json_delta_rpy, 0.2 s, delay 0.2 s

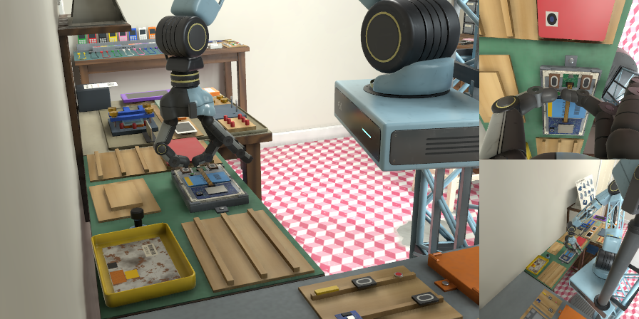R 492 -101 41, 0 0 -100, -97 -25 0, 4, tips 0 -15 158, 30 124 157, 0 13 160, -30 121 160. Base. Camera 428 1025 442, -4 -94 -33, -100 5 -4

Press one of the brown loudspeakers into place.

{"arm": {"position": {"x": 0.4, "y": -0.6, "z": -0.2}}}
